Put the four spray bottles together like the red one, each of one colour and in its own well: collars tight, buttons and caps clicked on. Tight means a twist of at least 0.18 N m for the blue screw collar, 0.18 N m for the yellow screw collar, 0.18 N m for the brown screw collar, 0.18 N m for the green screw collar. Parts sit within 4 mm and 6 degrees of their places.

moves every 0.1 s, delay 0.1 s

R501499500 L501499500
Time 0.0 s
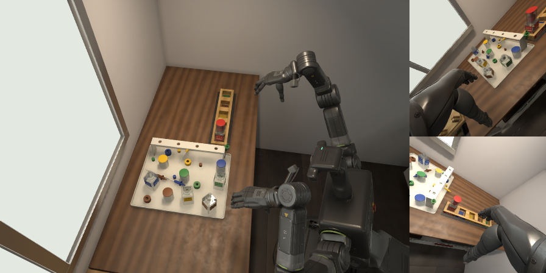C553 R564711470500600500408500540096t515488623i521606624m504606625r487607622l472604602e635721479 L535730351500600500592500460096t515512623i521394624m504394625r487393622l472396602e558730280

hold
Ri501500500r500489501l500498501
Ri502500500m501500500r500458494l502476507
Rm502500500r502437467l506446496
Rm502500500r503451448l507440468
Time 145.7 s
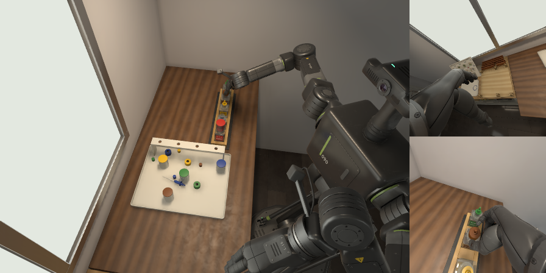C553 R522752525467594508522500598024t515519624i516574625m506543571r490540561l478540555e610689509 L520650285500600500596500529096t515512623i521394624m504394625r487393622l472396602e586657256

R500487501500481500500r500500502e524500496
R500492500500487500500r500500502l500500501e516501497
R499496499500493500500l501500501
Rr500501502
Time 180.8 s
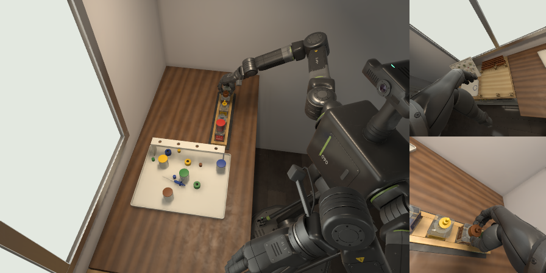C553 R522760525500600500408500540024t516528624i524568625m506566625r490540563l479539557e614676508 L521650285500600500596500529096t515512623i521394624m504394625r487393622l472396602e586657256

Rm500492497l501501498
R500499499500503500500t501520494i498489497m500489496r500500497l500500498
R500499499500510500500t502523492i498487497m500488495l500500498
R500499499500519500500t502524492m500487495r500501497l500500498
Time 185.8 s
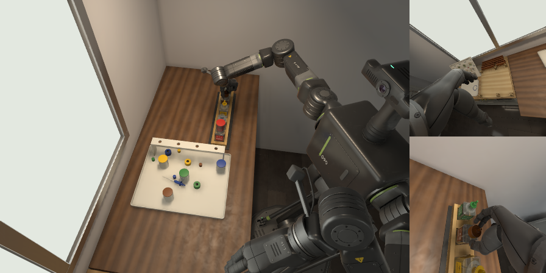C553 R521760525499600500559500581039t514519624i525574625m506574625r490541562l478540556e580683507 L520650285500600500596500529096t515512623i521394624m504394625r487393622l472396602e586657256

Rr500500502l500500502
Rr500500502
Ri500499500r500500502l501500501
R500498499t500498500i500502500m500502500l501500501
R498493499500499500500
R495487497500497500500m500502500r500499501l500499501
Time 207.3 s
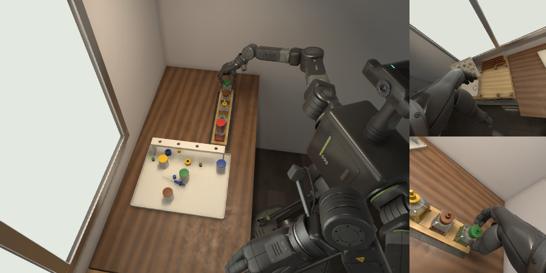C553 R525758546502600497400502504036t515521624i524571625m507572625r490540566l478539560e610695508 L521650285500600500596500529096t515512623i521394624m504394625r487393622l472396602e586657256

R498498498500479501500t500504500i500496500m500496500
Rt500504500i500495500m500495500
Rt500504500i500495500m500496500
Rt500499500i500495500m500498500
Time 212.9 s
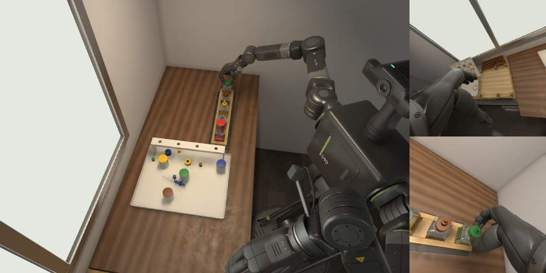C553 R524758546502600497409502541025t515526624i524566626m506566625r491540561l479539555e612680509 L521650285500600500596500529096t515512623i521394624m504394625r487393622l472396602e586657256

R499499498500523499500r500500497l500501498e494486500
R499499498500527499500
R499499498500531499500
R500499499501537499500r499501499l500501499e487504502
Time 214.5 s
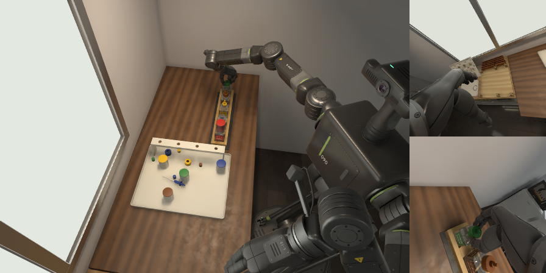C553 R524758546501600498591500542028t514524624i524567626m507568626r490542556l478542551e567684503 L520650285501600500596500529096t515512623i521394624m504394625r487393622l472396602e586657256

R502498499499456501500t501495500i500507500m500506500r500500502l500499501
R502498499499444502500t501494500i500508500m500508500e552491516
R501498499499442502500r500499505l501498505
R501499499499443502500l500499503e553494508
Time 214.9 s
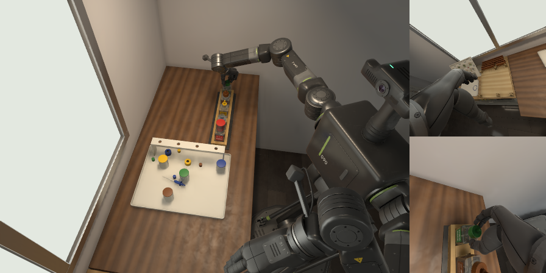C553 R524758546502600497550501587041t515519624i524575626m507575626r490541558l478541552e585681508 L520650284500600500596500529096t515512623i521394624m504394625r487393622l472396602e586657257

R500498499499442502500l501499505
R500499498499442502500r500500502l500499504
R501499499500444502500t500504500i500496500m500496500r500500505l501499504
R501498499500453502500t500505500i500494500m500494500
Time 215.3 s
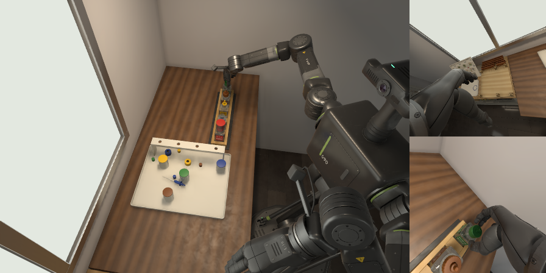C553 R524758546502600498469503595044t515517624i524576626m507577626r490540563l479539558e604677509 L520650285500600500596500529096t515512623i521394624m504394625r487393622l472396602e586657256

R500499499499462501500t500505500i500494500m500494500e511486498
R500499500499467501500t500504500i500494500m500494500e500480498
R499498501499473501500t500504500i500494500m500494500e495480498
R499497501500485502500t500504500i500494500m500494500e494487499
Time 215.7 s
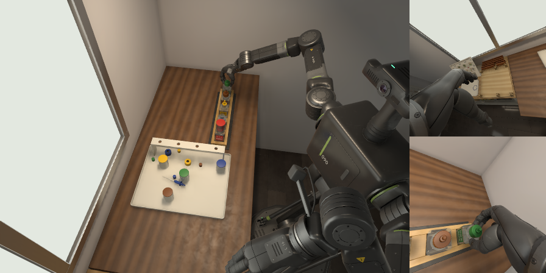C553 R525758546502600498424503565030t515523624i524569626m507569626r490540566l479539560e606670508 L521650285500600500596500529096t515512623i521394624m504394625r487393622l472396602e586657257

R499498500500495501500t500504500i500494500m500494500
Rt500503499i499498499m500498499
R500499499500500500500t501509498i499496499m499496498r500500498l500500499
Rt501516496i499494498m499494497r500500497l500500497
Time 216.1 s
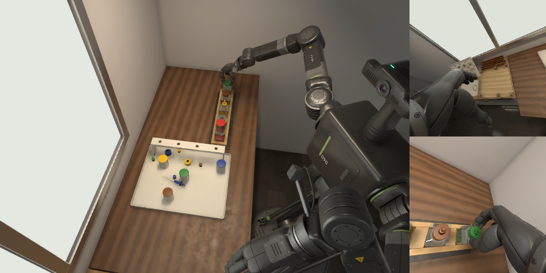C553 R524758546502600498419503558026t515524625i524565626m507565626r490540566l479539560e606669508 L520650285500600500596500529096t515512623i521394624m504394625r487393622l472396602e586657256

Rt501517496i499492498m500493497
Rt501517496i499491497m500491497r500500497l501500497
Rt501516496r500500497
R500498498500504500500l501501498
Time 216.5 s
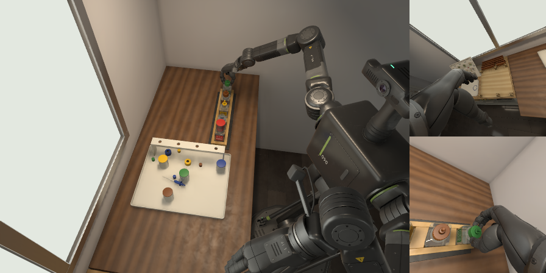C553 R524758546502600498419503558024t515526624i524565625m506565626r491540562l479539556e606669508 L520650285500600500596500529096t515512623i521394624m504394625r487393622l472396602e586657256

R500499498500514499500r500500497l500500498e498500500
R500499498500524499500
R499499499501528499500r499500497l500500498
R500499499501532499500
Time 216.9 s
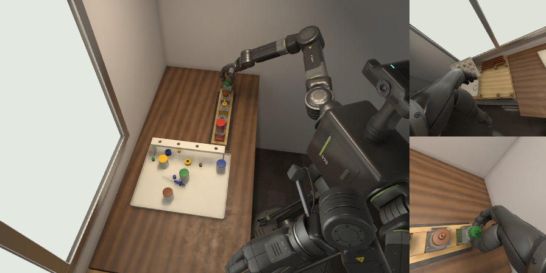C553 R524758546502600497434503575024t514526624i524564625m506565626r491540559l479539554e604669509 L521650285500600500596500529096t515512623i521394624m504394625r487393622l472396602e586657256

R500499499501543499500
R499499499501553499500r500501499l500501499
R499499499501558499500
R499499498501559498500
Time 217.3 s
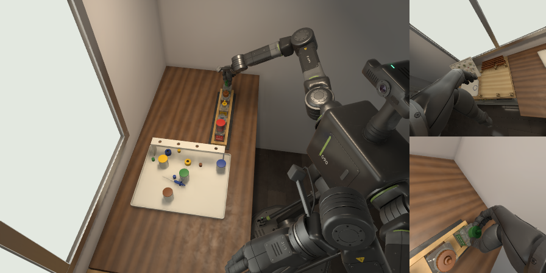C553 R524758546501600497492503600024t514526624i524564625m506565626r490541557l479540552e593674509 L521650285500600500596500529096t515512623i521394624m504394625r487393622l472396602e586657256

R500499498501559498500r500501499l500501499
R500499498501558498500
R500499498500558498500
R500499498500556498500t502511498i499495499m500494498
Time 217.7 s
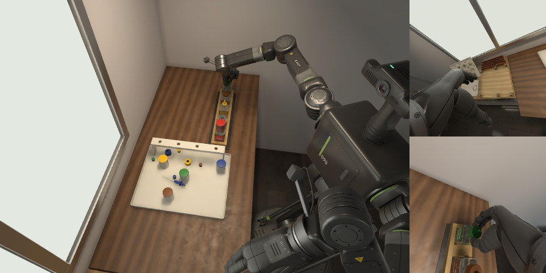C553 R524758546501600498569501573024t514526624i524564625m506565626r490541556l478541551e574682506 L520650285500600500596500529096t515512623i521394624m504394625r487393622l472396602e586657256

R500499498500546498500t501503500i500499500m500499500
R500499498501536499500t500499500i500501500m500501500
R501499499501532499500t500499500i500501500m500501500
R501499499500524499500t500498500i500502500m500501500
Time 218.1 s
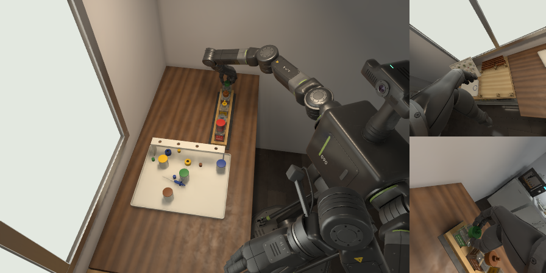C553 R524758546501600498598499518027t514524625i525566626m506567626r490542556l478541551e559690499 L520650285500600500596500529096t515512623i521394624m504394625r487393622l472396602e586657256

R501499499500513500500t501498500i500502500m500502500
R501499499501498500500t501494500i500508500m500509499r500499502l500499501
R502499500500483500500t501493500i499509500m500509499r500497503l501497503
R502498500500473501500t501496500r500499506l501498505
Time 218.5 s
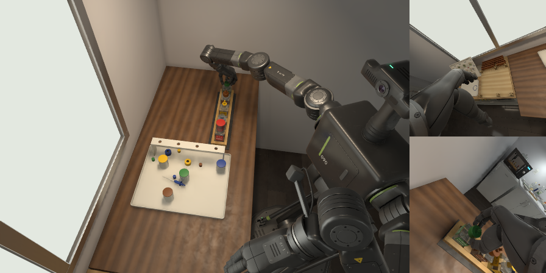C553 R524759546502600498600498506037t514520625i525572626m506573626r490541558l478541552e558690498 L520650284501600500596500529096t515512623i521394624m504394625r487393622l472396602e586657256

R502498499500470501500
R501498499499463501500r500500503l500500503
R500498499499453501500r500500502
R501498499499445502500r500500502l500500502
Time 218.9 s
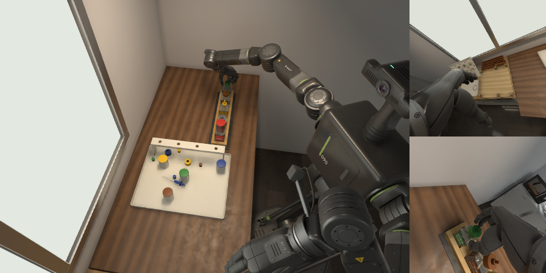C553 R524759546502600498585500553044t515517625i524576626m506577626r490540563l479539557e572683505 L520650285500600500596500529096t515512623i521394624m504394625r487393622l472396602e586657256

R501498498499443502500r500500502e548477512
R501498499499442502500r500500502l501500502
R500499498499442502500
R501499499499442501500l500500501e543480501
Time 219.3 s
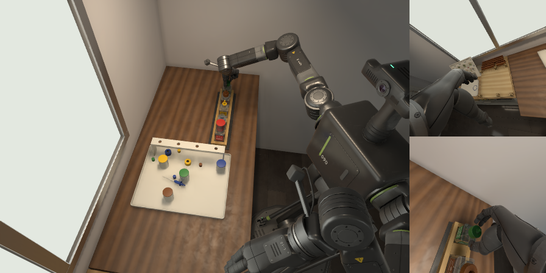C553 R524758546502600498519502598044t515517625i524576626m506577626r490540565l479539559e591673509 L520650285500600500596500529096t515512623i521394624m504394625r487393622l472396602e586657256

R500499498499442501500t500501500i500499500m500499500
R500498499499451502500t500506500i500494500m500494500
R500498500499464502500
R500498500499473501500t500505500i500494500m500494500e502484497
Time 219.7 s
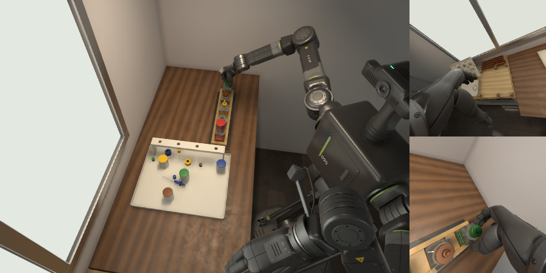C553 R524758545502600498446503584038t515520625i524573626m506573626r490540566l479539559e602667508 L521649285500600500596500529096t515512623i521394624m504394625r487393622l472396602e586657257

R500499500499476501500t500504500i500494500m500494500
R499499500500477501500t500504500i500494500m500494500
R499498500500484501500t500505500i500494500m500494500e498496499
R500498500500492501500t500502499i500498499m500499499
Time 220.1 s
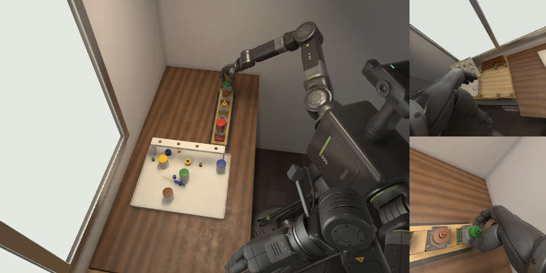C553 R524759546502600498421503561027t515524625i524566626m506566626r490540566l479539560e601663507 L520650285500600500596500529096t515512623i521394624m504394625r487393622l472396602e586657257

Rt500508498i499496498m500497498r500501499l500501499
Rt500515496i499494498m500495497r500500497l501500497
Rt500517496i499492498m500493498l501501497
Rr500500497
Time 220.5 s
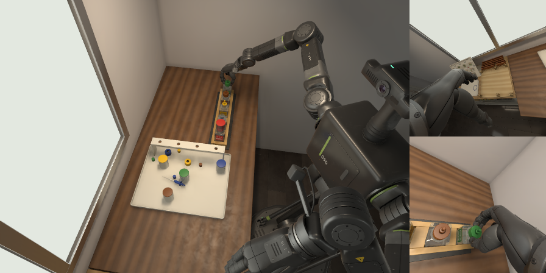C553 R524759546501600497419503558024t516526624i524566625m506566625r490540564l479539557e601663507 L520650285500600500596500529096t515512623i521394624m504394625r487393622l472396602e586657257

Rt500515496i499491498m499492497r500500497l501500498
Rr500500497l500500498
Rr500500497l500500498
R500499498500507499500e498499500
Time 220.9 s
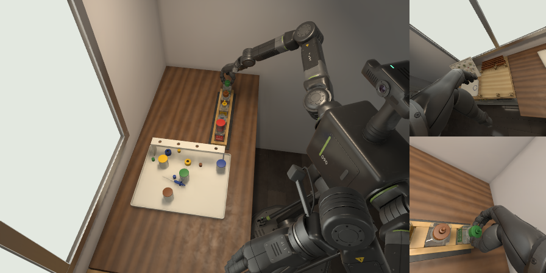C553 R524758546501600497419503558024t515526624i524565626m506566625r491540560l479540555e601663507 L520650285500600500596500529096t515512623i521394624m504394625r487393622l472396602e586657257

R500499498500516499500r500501497l500501498
R500499498501522499500
R500499499501523499500
R499498499501527500500t502515496r499501499l500501499
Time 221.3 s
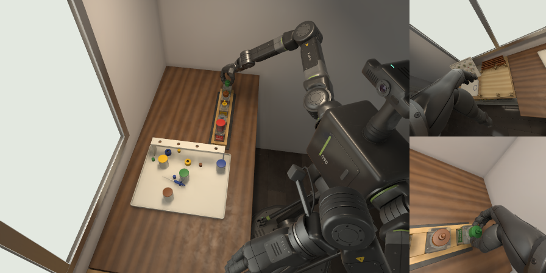C553 R525759546502600498434503575024t514526624i524565626m506566625r491541557l479541552e600663508 L520650285500600500596500529096t515512623i521394624m504394625r487393622l472396602e586657256

R499499499501538499500
R499499499501548499500
R500499499501553499500t503515496r500501499l500501499
R500499498501554499500
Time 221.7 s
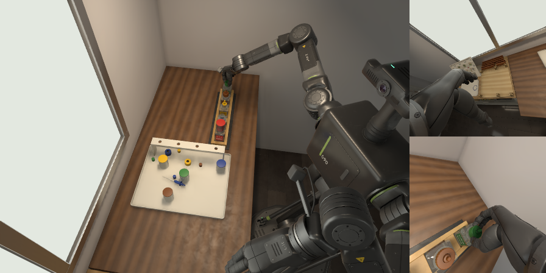C553 R524758546501600498485502599024t514526624i524565626m506566625r490541557l478542552e592669508 L521650285500600500596500529096t515512623i521394624m504394625r487393622l472396602e586657256

R500499498500554498500
R500499498500553498500
R500499499500553498500
R500500498500553498500t502510498i499495499m500495499r500501500
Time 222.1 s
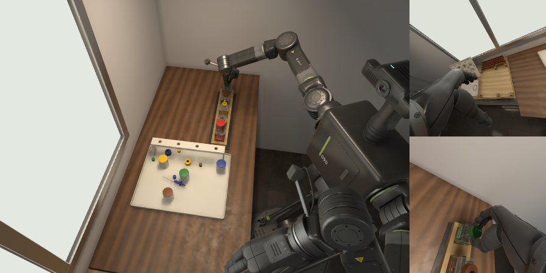C553 R524758546501600498557501582024t515526624i524565626m506566625r490542556l478542551e577679507 L520650285500600500596500529096t515512623i521394624m504394625r487393622l472396602e586657256

R500500498500552498500t500502500i500499500m500499500r500501500
R500499498501547499500t500499500i500501500m500501500r500499500
R501499498501529499500t500499500i500501500r500499500
R501499499500509499500t501498500i500502500m500502500
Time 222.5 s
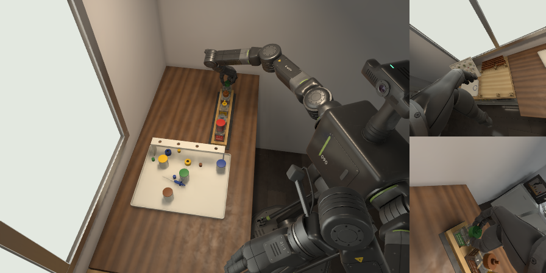C553 R524759546501600498597499525027t514525625i525566626m506567626r490542556l478542551e563689501 L520650285500600500596500529096t515512623i521394624m504394625r487393622l472396602e586657256

R501498499500483500500t501498500i500502500m500502500
R502498500500463501500t501494500i499509500m500507500r500499502l500499501
R503498500499451502500t500494500i499509500m500508500r500499504l501497503
R502498499499446502500l501497504e542473515
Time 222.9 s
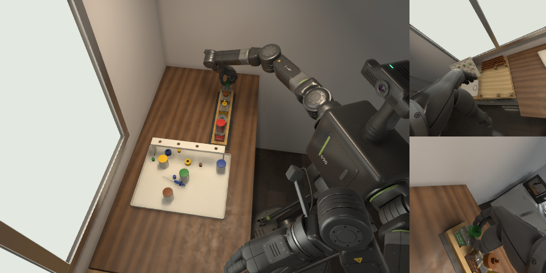C553 R524759546502600498585500553037t515520624i524573626m506572626r490541557l478542552e572682505 L520650284501600500596500529096t515512623i521394624m504394625r487393622l472396602e586657256

R501498499499442501500t500498500r500499506l501499505
R500499498499442501500l500500504
R501499499499442501500r500500504l500499503
R501498499499443502500t500502500i500498500m501499500r500500503l500500503
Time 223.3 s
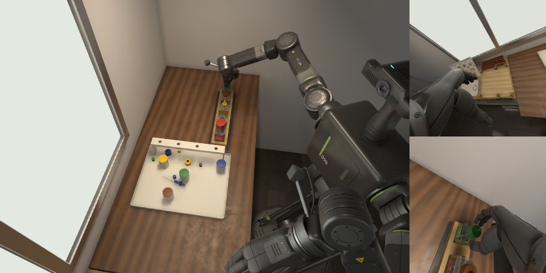C553 R524759546502600498518502598044t515518624i524577626m506576626r490540564l479539557e589671508 L520650285500600500596500529096t515512623i521394624m504394625r487393622l472396602e586657257

R501498499499444502500t500506500i500493500m501494500
R501498499498446502500e526484498
R500498500499455502500t500505500i500493500m500494500e513485497
R499497501500476502500t500504500i500493500m500494500
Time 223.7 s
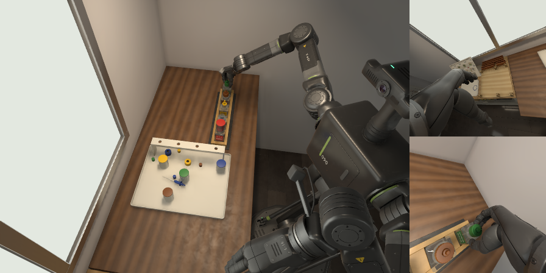C553 R525759545502600497442504582033t515523624i524571626m507571626r490540566l479539560e600663508 L521650285500600500596500529096t515512623i521394624m504394625r487393622l472396602e586657256

Rt500504500i500492500m500494500e496493498
Rt500502500i500498499m500494499
Rt500500499m500494500
Rt500504499i499495499m500498499
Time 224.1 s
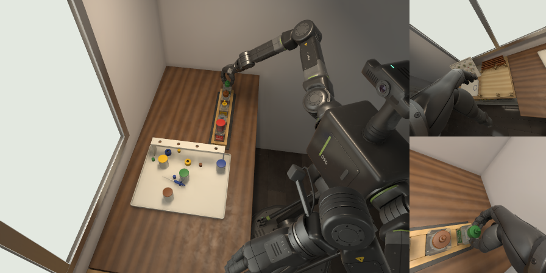C553 R525759546502600498432503573027t515524625i524566626m507565626r490540566l479539560e599661507 L520650285500600500596500529096t515512623i521394624m504394625r487393622l472396602e586657257

Rt501510498i499492499m499497499r500501499l500500499
Rt501515497i499491498m499496497r500500497l501500497
hold
R500499499500509500500m500496498r500500497l501500497
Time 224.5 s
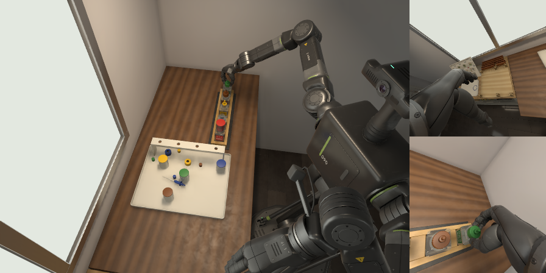C553 R525759546502600498432503574024t515524624i524565626m506563625r490540564l479539558e599661507 L520650285500600500596500529096t515512623i521394624m504394625r487393622l472396602e586657257

R500499499500529499500r500500497e497512503
R499499498501546499500r500500497l500500498
R499499498502555499500t503515497i498491498r500500497l500500498
R499499499502558498500t504516496i498490497m500495498r500500497l500500498
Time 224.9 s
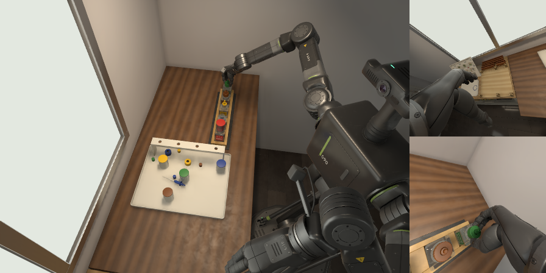C553 R525759546501600497472503596024t513525624i524564626m506563625r491540561l479540555e594667508 L521650285500600500596500529096t515512623i521394624m504394625r487393622l472396602e586657256

R499499499501558498500t504518496i498489497m500494498l500501498
R500499499500559498500r499501498l500501498
R501499499500558498500t505517496
R500499498501557498500t503511498i499492498m500496499
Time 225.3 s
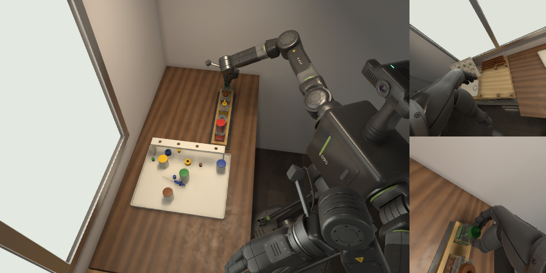C553 R524759546500600498552502585023t513526624i524565626m506564625r490540558l479541552e579678507 L520650285500600500596500529096t515512623i521394624m504394625r487393622l472396602e586657256

R500500498501553498500t500502500i500498500m500499500r501499501l500500501
R501500498500549498500t499499500i500501500m500501500
R501499498500534499500t500499500m500501500
R501499498500516499500t501498500i499502500m500502500
